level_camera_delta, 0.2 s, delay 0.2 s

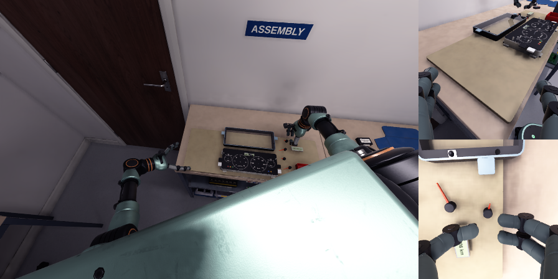R 456 778 455, 1 100 5, 12 -5 99, 22, tips 0 -20 130, 12 19 131, -12 19 131. L -143 750 333, 79 42 44, 49 0 -87, 126, tips 0 75 145, 12 -74 147, -12 -74 147. Base. Head -20 60. Camera 828, 0 87 50, 100 0 0

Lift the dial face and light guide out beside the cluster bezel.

R445456469499500501499t500500500i500500500m500500500 L500500500t500500500 B500500500 E500500
